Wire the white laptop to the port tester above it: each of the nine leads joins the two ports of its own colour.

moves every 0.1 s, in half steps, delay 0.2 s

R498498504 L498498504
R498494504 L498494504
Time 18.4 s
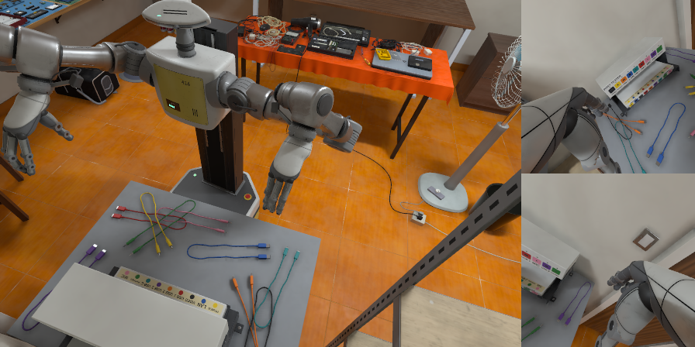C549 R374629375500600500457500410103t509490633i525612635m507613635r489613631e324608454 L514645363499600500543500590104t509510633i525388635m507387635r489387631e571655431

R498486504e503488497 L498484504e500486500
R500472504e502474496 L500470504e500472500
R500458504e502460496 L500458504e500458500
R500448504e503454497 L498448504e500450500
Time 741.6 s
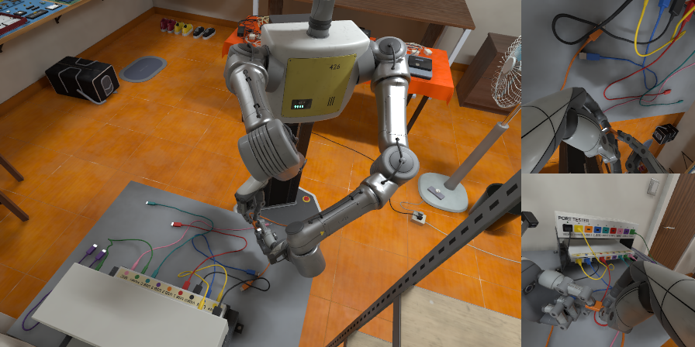C549 R499701375512590457412490454000t517543633i518559634m507548568r489547560e505601356 L502702370449500586512401508000t518459622i519439623m507451567r489453560e595643384

Rt502523490 Lt498498499m500501504r500501503
Rt502524490 Lt499498499i500501499m500501504r500501503
Rt502524490i503477489 Lt499498500m500500503r500501503
Rt502524490 Lt499498500i500501500m500500503r500501503
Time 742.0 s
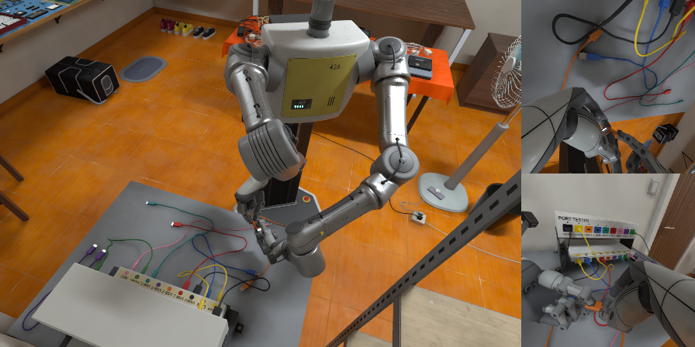C549 R499701375512590457412490454000t517543633i519559634m507548568r489547560e505601356 L502702370449500586512401508000t518460622i519438623m507453571r489454563e595643384

Rt501519492i502481491r500500501 Lt499496499i500504499
Rt501512496i501487495m500501503r500498504 Lt499492497i501507497m500500501r500500499
Rt499500500i499498500m500499510r500497507 Lt500489496i502510495m500499497r500499497
R502502501t499495501i499503501m500499507r500499506 Lt500490497m500500497
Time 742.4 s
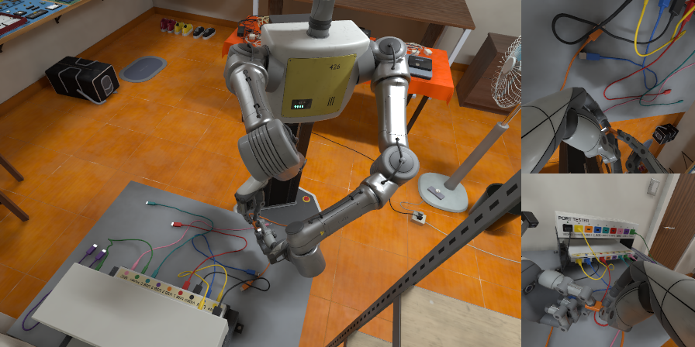C549 R499701375512590457412490454000t517543633i519559634m507548568r489547561e505601356 L502702370449500586512401508000t518460622i519438623m507453574r489456566e595643384

Ri499503501r500499506 Lt500491497i502510496m500500497r500499497
R502502501t499496501i499503501m500500502r500499505 Lt500491497m500500497
Ri499503501 Lt500491496r500499498
Rm500500502 Lt499491497m500499498
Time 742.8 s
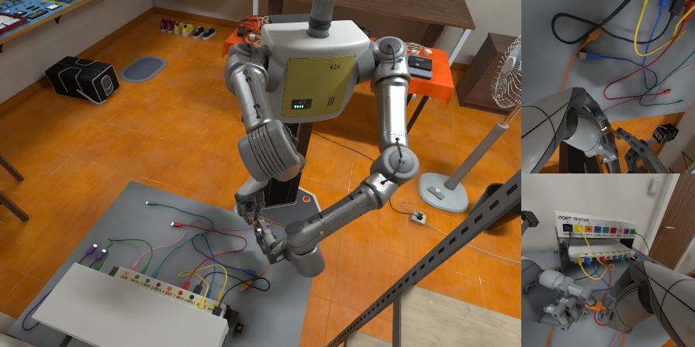C549 R499702375512589457412490454000t517539634i517562635m507547576r489544569e505601356 L502702370449500586512401508000t518459622i519439623m507452571r489454562e595643384

Rt500501500m499500502 Lt499491497
Lt499491497r500500499
Rt501505500i500498500m500500502 Lt499490496
Rt501506500 Lt499490496
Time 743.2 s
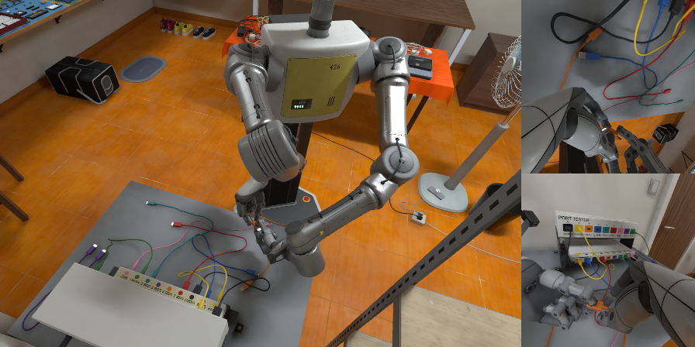C549 R499702375512589457412490454002t516537635i517565636m507547579r489543571e505601356 L502702371449500586512401508000t518459622i520439623m507451568r489454561e595643384

Rt500504499i501494499 Lt499490496
Rt501509496i502489496m500500498r500500498 Lt499490496
Rt501510496i502488496m500500496r500500497 Lt499490496
Rt501511496i502488496r500500497 Lt499490497
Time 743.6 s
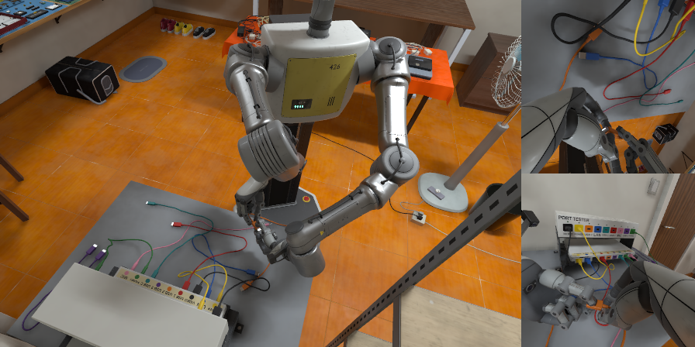C549 R499702375512589457412490454000t517540635i517562636m507547580r489543571e505601356 L502702370449500586512401508000t518459622i520439623m507451568r489454560e595643384

Rt501512496i502488496m500500497r500500497 Lt499490497i501509496
Rt501514495i502487495m500500497r500500497 Lt499490497
Rt502516494i503485494m500500497r500500497 Lt499490496
Rt502518493i503484493m500500497r500501497 Lt500490496
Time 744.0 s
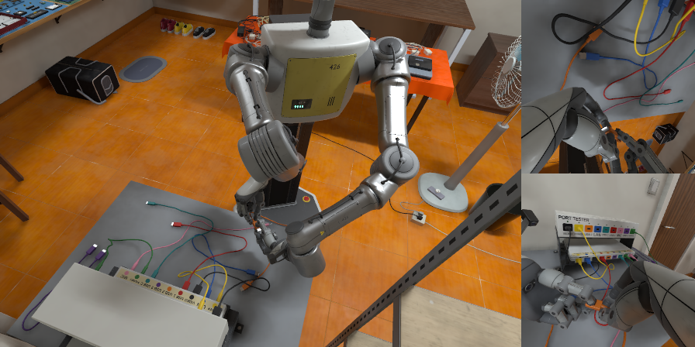C549 R499702375512590457412490454000t517543634i518557635m507547576r489543567e505601356 L502702370449500586512401508000t518459622i519439623m507451568r489454560e595643384

Rt502520492i503482491m500500497r500501497 Lt500490496
Rt502520492i503481491m500500497r500501497 Lt500490497
Rt502519492m500500497r500501497 Lt500490497
Rt502518492m500501497 Lt500490497
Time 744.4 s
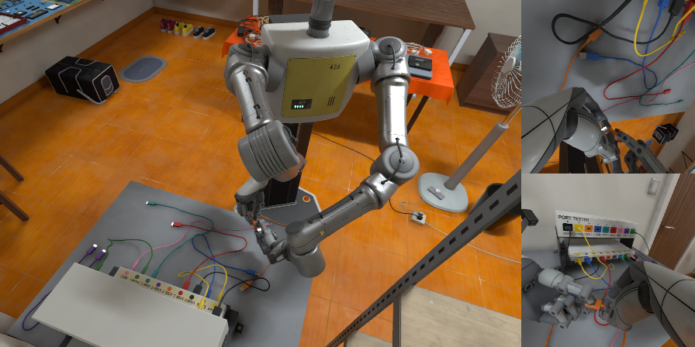C549 R499702375512590457412490454000t518545633i521556635m507547571r489544563e505602356 L502702370449500586512401508000t518460622i519439623m507451568r489454560e595643384

Rt501518492r500501499 Lt500490496
Rt501517493i502484492 Lt500490496
Rt500508497i501492497m500500502r500499504 Lt500490497
Rt499496501i497501500m500499509r500497507 Lt500489497
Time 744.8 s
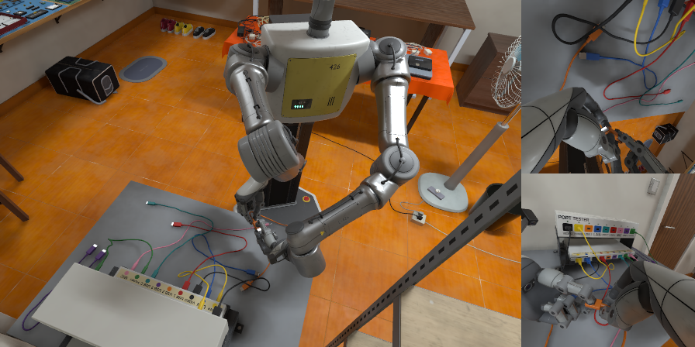C549 R499702375512590457412490454000t518546633i519556634m507548568r489545561e505602356 L502702370449500586512401507000t518460622i519439623m507451568r489454560e595643384

Rt498491502i493508501m500500509r500497508 Lt500488496i501507497
Rt498491502i497509502m500500507r500499506 Lt500488496
Rt499493501i498507501m500500504r500501504 Lt500488495
Rt499495501i498503501 Lt500488495
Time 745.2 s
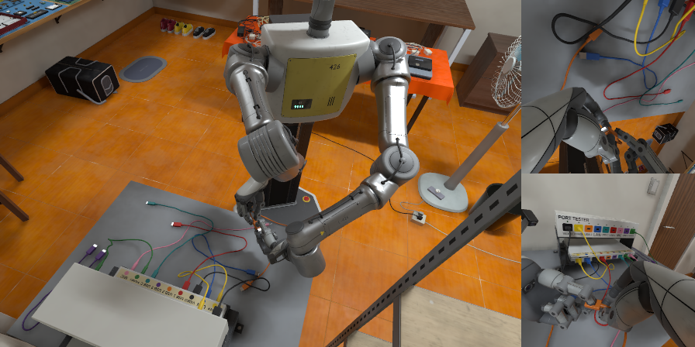C549 R499702375512589457412490454000t517541634i519560635m507548577r489542569e505602356 L502702370449500586512401507000t518460622i519440623m507451568r489454560e595643384

Rt500498500i499500500 Lt500489496
Rt500501500 Lt500489496i502508496
R501494503t500502500 Lt500489496
Lt500489496
Rt500501500 Lt500489496
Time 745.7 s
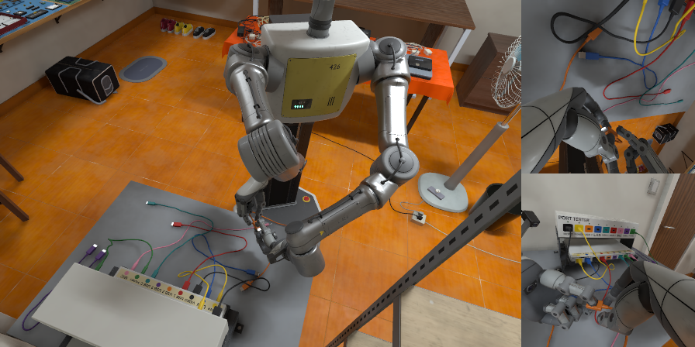C549 R499702375512589457412490454003t516536634i517564636m507547580r489544572e505601356 L502702371449500586512401507000t518460622i519440623m507451568r489454560e595643384

Lt500489496
Lt500489496
Lt500489496
R503496503500500504500t501504500i501496500 Lt500489496
R504494502500500513500t501506500i501494500 Lt500489496
R507494499502498521500t501504500i500499500 Lt500490496
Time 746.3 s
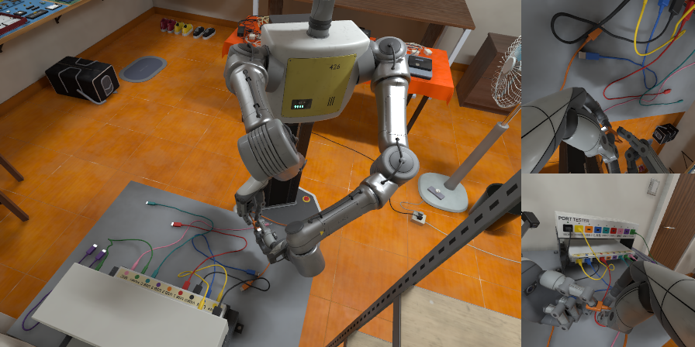C549 R499701375512590457412489454002t516537635i517564636m507547580r489544572e505601356 L502702370449500586512401508000t518459622i520439623m507451568r489454560e595643384

R507494499502498525500t501508497i501492497r500500499 Lt500490496
R507496499502498521500t501514494i502486494m500500497r500500497 Lt500489495
R504496500t502523490i504477490r500500497 Lt500490496
Rt503526489i505475488m500500497r500500497 Lt500489496
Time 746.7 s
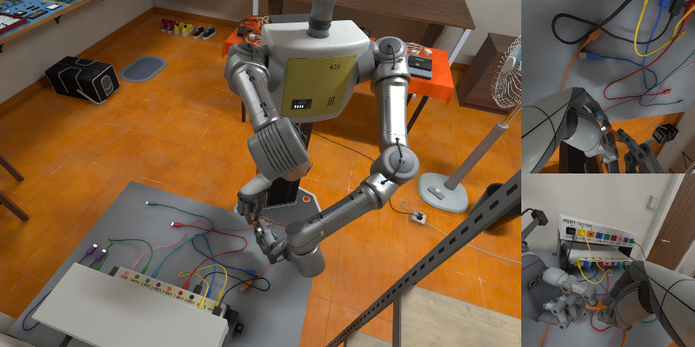C549 R499700375499591458415478453000t517540635i517561636m507548580r489544571e510601357 L502702370449500586512401508000t518459622i520439623m507451568r489454560e595643384

Rt503524490m500500497r500500497 Lt500489496
Rt502523491i503476489m500500497r500500497 Lt500489496
Rt502523490m500500497r500500497 Lt500489496
Rt502523490m500500497r500501497 Lt500489496
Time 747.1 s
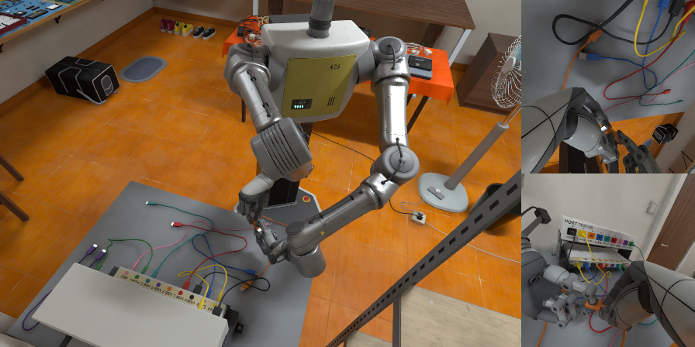C549 R499701374497591459416476452000t518544633i518558635m507548575r489544567e511601357 L502701370449500586512401508000t518460622i520440623m507451568r489454560e595643384

Rt502523490m500500497r500501497 Lt500489496
Rt502523490m500500497r500501497 Lt500489496
Rt502523490m500500497 Lt500491497i500505498
Rt502523490m500500497r500501498 Lt500493498i500503499
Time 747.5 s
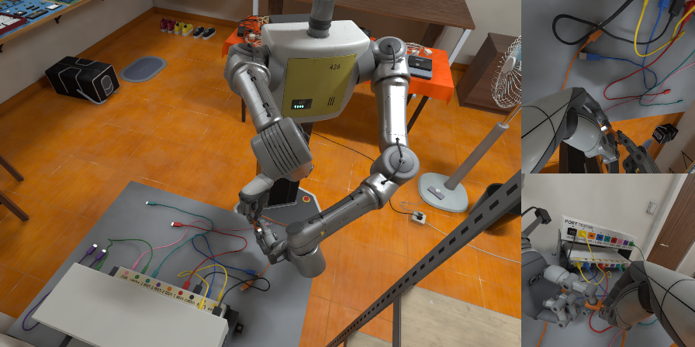C549 R499700374497591459416476452000t518544633i518558635m507548571r489545562e512601357 L502701370449500586512401508000t518460622i520440623m507451568r489454560e595643384

Rt502523490m500501498 Lt500495498i500502499
Rt502523490r500502499 Lt500496499i500501500m500500501r500500501
Rt502523490 Lt500496499m500501502r500501503
Rt502523490 Lt500497499i500501500m500501504r500501504
Rt502523490 Lt500497500m500501504r500501504
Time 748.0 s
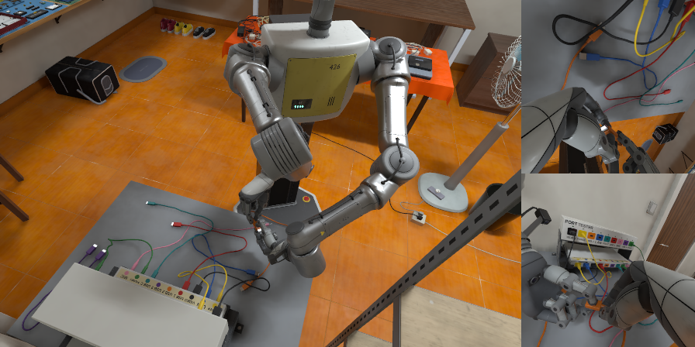C549 R499700375497591459416476452000t518544633i518558635m507549568r489546560e512601357 L502702370449500586512401508000t518460622i519438623m507451568r489454560e595643384

Rt502523490 Lt500498500i500501500m500500504r500501503
Rt502523490 Lt500498500r500501502
Rt502520491i504479490r500499501 Lt500495499i500503499m500500503r500501502
Rt500509496i502491495m500498503r500498504 Lt501491497i501507497m499500500r500500501
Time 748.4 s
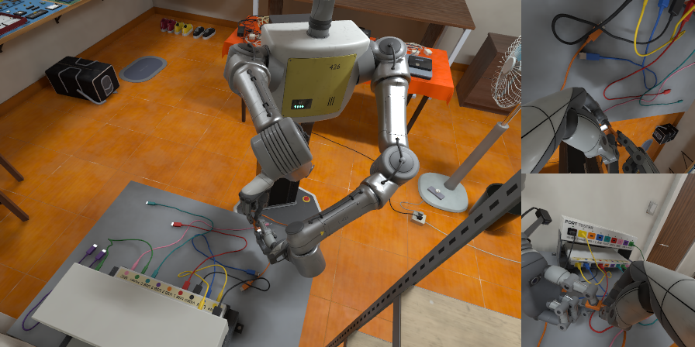C549 R499700374497591459416476452000t518544633i518558635m507549568r489547560e512601357 L502702370449500586512401508000t518461622i519438624m507453573r489455565e595643384

Rt499494500i500505500m500498509r500499505 Lt501488496i502510495m500500497r500499498
Rt498488501i498511501m500499510r500497508 Lt501488495
Rt498487501i498511501r500498507 Lt501488496m500500497r500499497
Ri499508501r500499505 Lt501489496i501508496m500500497r500499497
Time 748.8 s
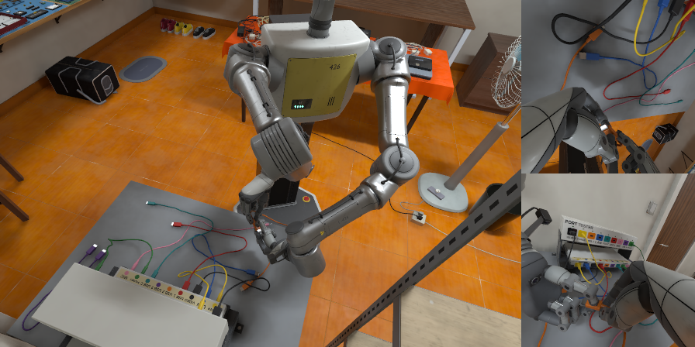C549 R499700374497591459416476452000t517543633i518559634m507547572r489545564e511601357 L502702370449500586512401508000t518460622i520439623m507453574r489455566e595643384

Rt500498500i500502500m499500502 Lt501489496
Rr500500501 Lt501489496m500499498r500499497
Lt501490496m500499498
Lt501490496
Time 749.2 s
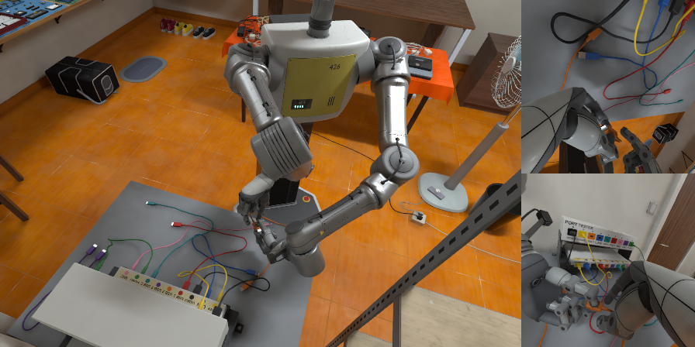C549 R500700374497591458416476452011t515531634i517570636m507547580r489544571e511600357 L502702371449500586512401507000t518459622i520439623m507452569r489454562e595643384

Lt501490496
Lt501490496
R501496503 Lt501490496
Lt501490496
Lt501490496
Lt501490496
Lt501490496
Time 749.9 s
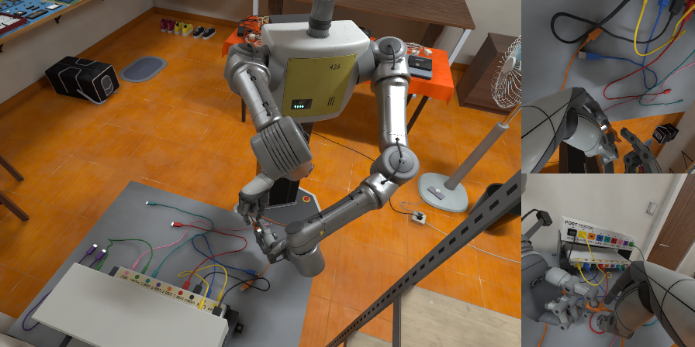C549 R499700374497591458416476452010t515532634i517569635m506547580r489543571e511600357 L502702371449500586512401508000t518459622i520439623m507452568r489453560e595643384

R502500501 Lt501490496
R503500497500502500500 Lt501490496
R505502494500506500500 Lt501490496
R505502494501506498500 Lt501490496
R504500495501504498500 Lt501490496
Lt501490496
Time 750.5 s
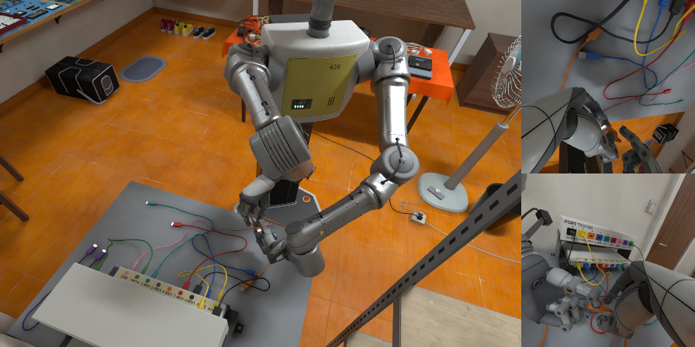C549 R500701373497591459414476454010t515532634i517569635m506547580r489543571e511600357 L502702371449500586512401508000t518459622i520439623m507452568r489453560e595643384

Lt501490495
Lt501490495
Lt501490496
Rt500502500i500497500 Lt501489496
Rt500504500i500495500 Lt501489496
Ri500495500 Lt501489496
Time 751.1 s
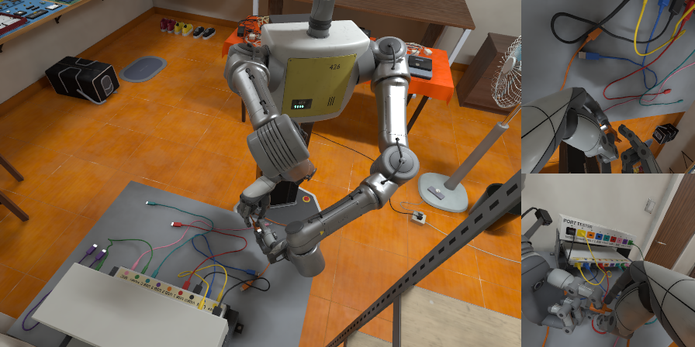C549 R500701372497591459414477455010t515532634i517569635m506547580r489543571e510599357 L502702371449500586512401508000t518459622i520439623m507452568r489453560e595643384

Rt500504500i500495500 Lt501490496
Rt501504500i500499500 Lt501490495
Rt500507498i501492497m500500499r500500499 Lt501490495
Rt501516494i503483493m500500497r500500497 Lt501490496
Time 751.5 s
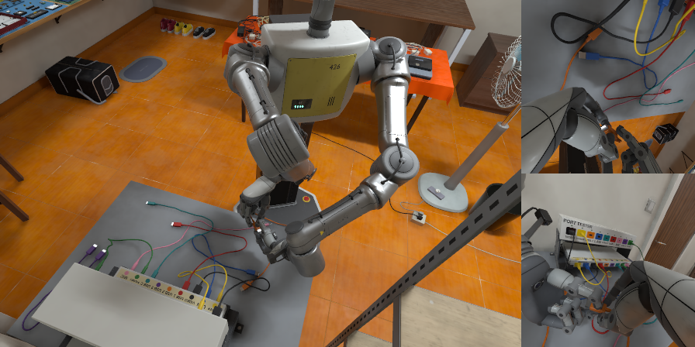C549 R500701372497591459414477455004t516535634i517565636m506547580r489543571e510599357 L502702371449500586512401508000t518459622i520439623m507452568r489453560e595643384

Rt502524490i505475489 Lt501489496
Rt502523491m500500497r500500497 Lt501489496
Rt502523491m500500497r500500497 Lt501489496
Rt502523491m500500497r500500497 Lt501489496
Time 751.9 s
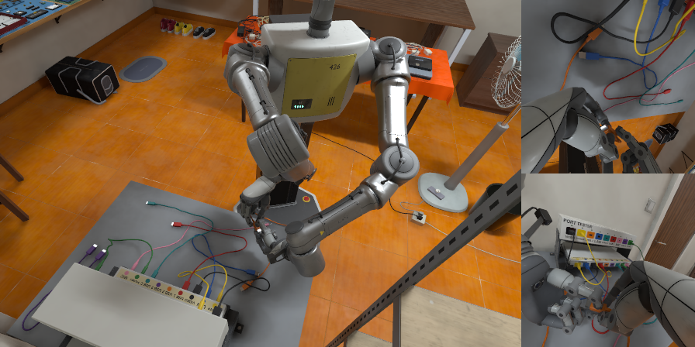C549 R500701372497591459414477455002t516537634i517563635m506547578r489543568e510599357 L502702371449500586512401507000t518459622i520439623m507452568r489453560e595643384

Rt502523491m500500497r500500497 Lt501489495
Rt502523491m500500497r500501497 Lt501489495
Rt502523491m500500497r500501497 Lt501489495
Rt502523491m500500497r500501497 Lt501489496
Rt502523491m500500497r500501498
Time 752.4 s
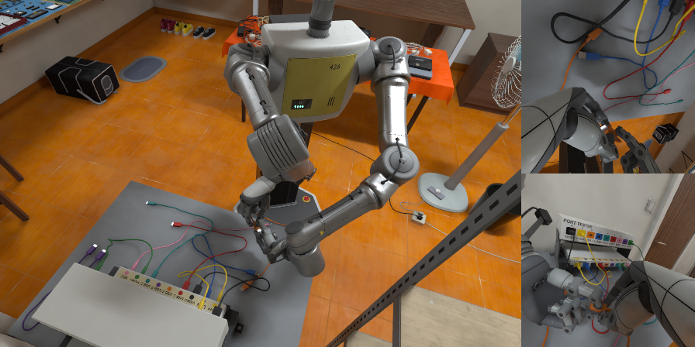C549 R500701372497591459414477455002t516537634i517563635m507548574r489544564e510599357 L502702371449500586512401507000t518459622i520439623m507452568r489453560e595643384

Rt502523491m500500497r500501499
Rt502523491m500500497r500502499 Lt500494498i500505498
Rt502523491m500501498 Lt500499500i500501500
Rt502523491 Lt500501500i500499500
Rt502523491
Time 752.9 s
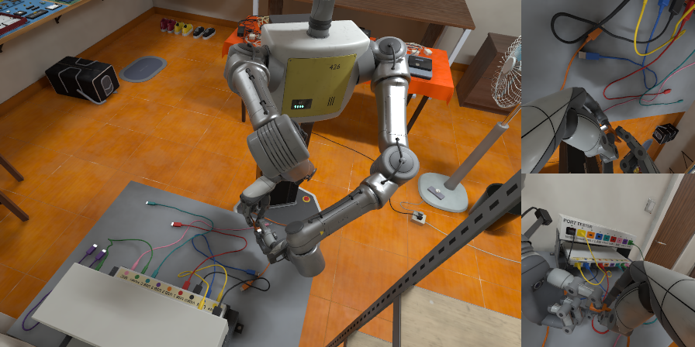C549 R500701372497591459414477455002t516537634i517563635m507548569r489546561e510599357 L502702370449500586512401507000t518459622i519439623m507452568r489453560e595643384

Rt502523491 Lt500501499i500499499
Rt502523491 Li500499500
Rt502523491 Lt499504500i500495500
Rt502523491 Lt499509500i499492500m500501505r500502505
Rt502523491 Lt498510500i498491500m500501506
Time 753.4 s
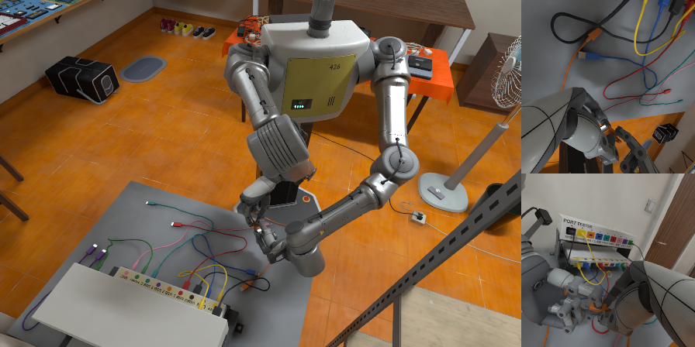C549 R500701372497591459414477455003t516537634i517563635m507549568r489547560e510599357 L502702371449500586512401508001t518462622i519437623m507452568r489453560e595643384

Rt502523491 Lm500500506r500501506
Rt502523491 Lm500500507r500501506
Rt502523491 Lm500500506r500501505
Rt502523491 Lr500501504
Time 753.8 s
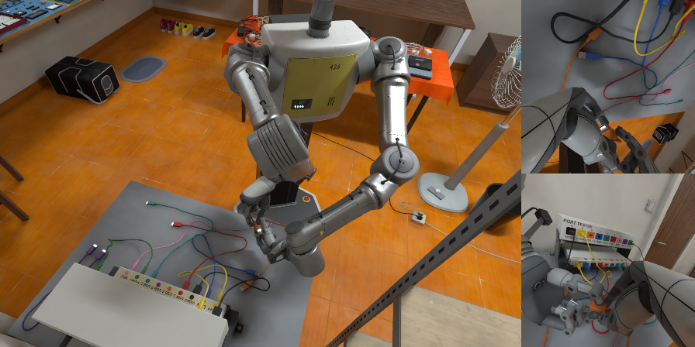C549 R500701372497591459414477455003t516537634i517563635m507549568r489547560e510599357 L502702371449500586512401507016t516472622i518427623m507452574r489455566e595643384

Rt502523491 Lm500500502
Rt502523491 L504498500
Rt502523491 L507496494e492492498
Rt502523491 L512496483
Rt502523491 L520498472
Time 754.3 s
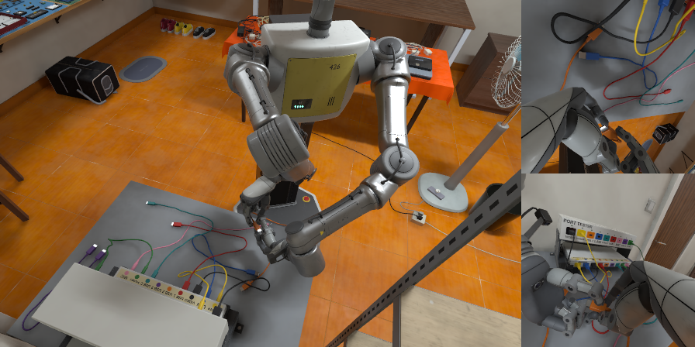C549 R500701372497591459414477455003t516537634i517563635m507549568r489547560e510599357 L502702370449500586512401508016t516472622i517427623m507453580r489457571e595643384

R502492501t502523491 L524498467
R501480503t502523491 L524498467
R494470499500504500500t502523491 L526490468496502500500
R481466489499510497500t502523491 L530478472487508500500
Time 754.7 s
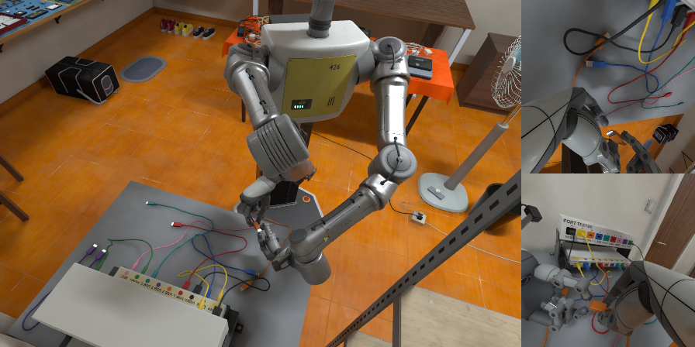C549 R500700372497591459414477455003t516537634i517563635m507549568r489547560e510598357 L505702365449500586512401507016t516472622i517427623m507453580r489457571e592642384

R458474472501520494500t502523491 L543458473475514502500
R429492454501534489500t502523491e344464495 L562432469461522504500
R407506440500544485500t502523491e284488506 L579408466449528505500e591410474
R394514434499548484500t502523491e265510529 L582394474445532505500e601396482
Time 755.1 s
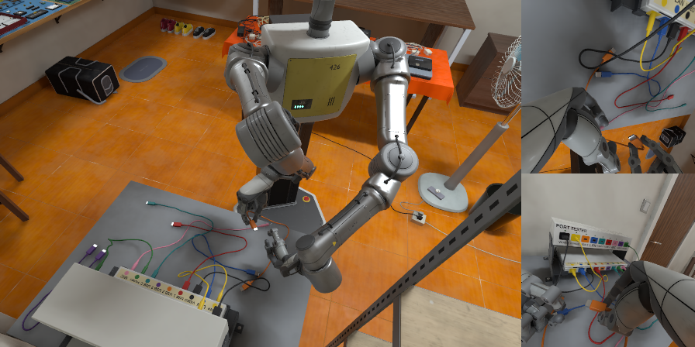C549 R496695369496591460410479461003t516537634i517563635m507549568r489547560e502590357 L511698358453508588513402516016t516472622i517426623m507453580r489457571e594638382

R391512435496548485500t502523491e293516548 L578382492445534505500e606392494
R393512436493548486500t502523491e328512558 L577374509444536507500e609394508
R397510437491546485500t502523491e364514561 L573372527444536507500e605396522
R398512435491548487500t502523491e395512557 L568372538445534505500e600396531
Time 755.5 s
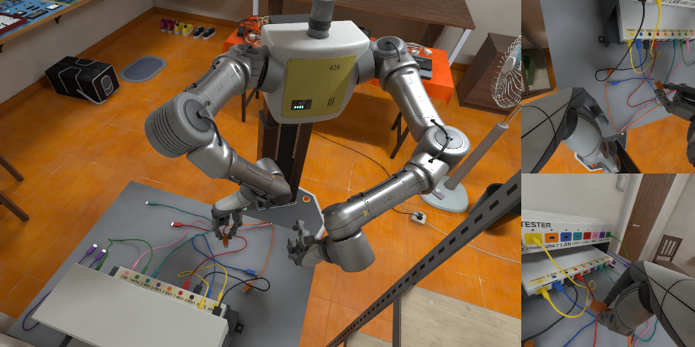C549 R475697356493592462401489493003t516537634i517563635m507549568r489547560e457590361 L528679352471541587523415548016t516472622i517426623m507453580r489457571e616617379

R403518438490544489500t502523491e428514542 L561372545445538505500
R418528445492536490500t502523491e458520525 L556372550444546503500
R442538458493526492500t502523491e484526506 L555372554441554499500
R471546478t502523491 L554376555440560497500
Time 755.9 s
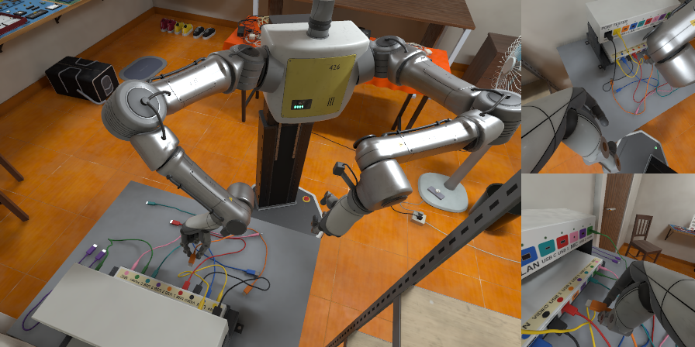C549 R454701342488591460404499526003t516537634i517563635m507549568r489547560e435592373 L543654358489573568541441570016t516472622i517426623m507453580r489457571e638595386

R493544490t502523491 L556376556441564495500
R501538494t502523491 L557376557439566494500
R501528498t502523491 L559378558439566494500
R501514503t502523491 L559380558440566492500
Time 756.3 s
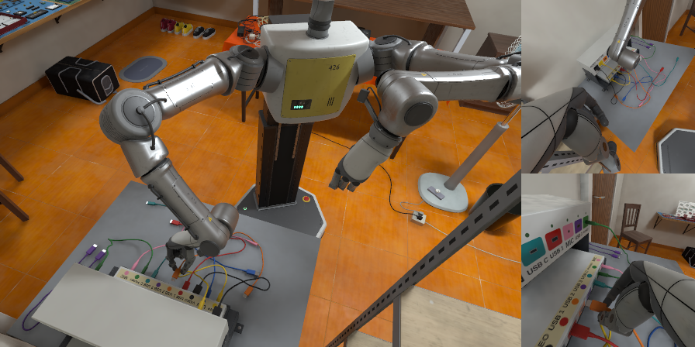C549 R445710336486590459407503538003t516537634i517563635m507549568r489547560e433598373 L555629367511595529569472566016t516472622i517426623m507453580r489457571e652577398

Rt502523491 L560384556442566493500
Rt502523491 L557390553443562494500e569482589
Rt502523491 L551410543454552494500
Rt502523491 L539434531467536496500
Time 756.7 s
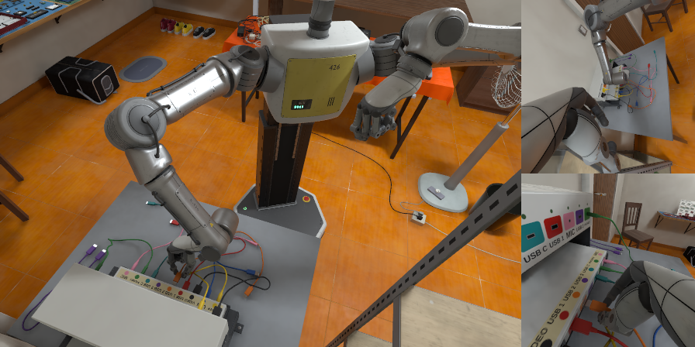C549 R445714335486590459407503537003t516537634i517563635m507549568r489547560e434601371 L567605376517596477593492535016t516472622i517426623m507453580r489457571e667569415

Rt502523491 L523462517481522498500
Rt502523491
Rt502523491 L500496500
Rt502523491
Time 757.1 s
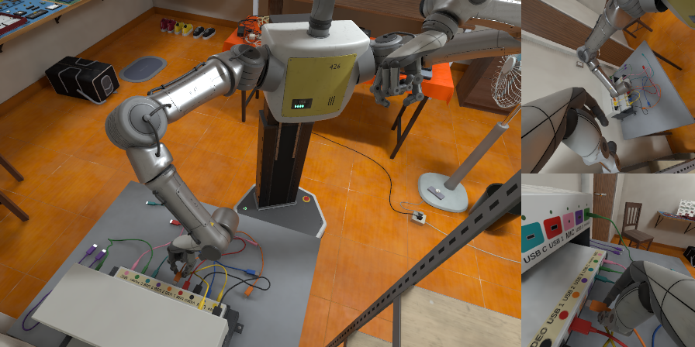C549 R445713335486590458407503537003t516537634i517563635m507549568r489547560e434601371 L575590382509585449599496510016t516472622i517426623m507453580r489457571e677568429

R501498503t502523491
Rt502523491 L502498505
Rt502523491
R501498498t502523491
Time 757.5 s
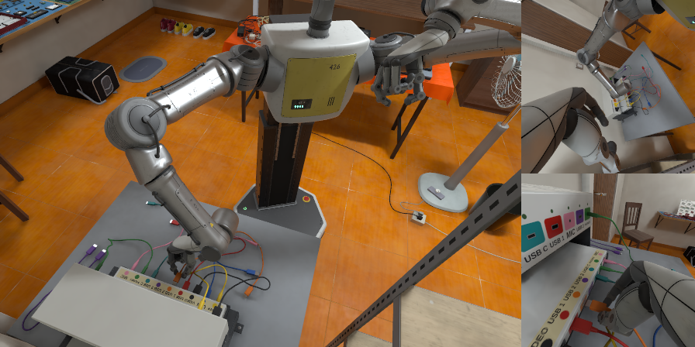C549 R445714335486590459407503537003t516537634i517563635m507549568r489547560e434601371 L575590381508585449600495509016t516472622i517426623m507453580r489457571e677568429

R498500495t502523491
Rt502523491
R500498500t502523491
Rt502523491
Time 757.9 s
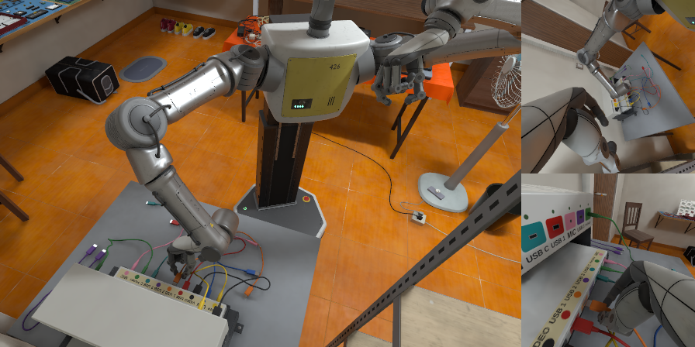C549 R445714334486590459407503537003t516537634i517563635m507549568r489547560e435601371 L575590381508585449600495509016t516472622i517426623m507453580r489457571e677568429

Rt502523491
Rt503526489i505474488
Rt503530487i505470486
R499500502t503530486i506469485
Rt503530487
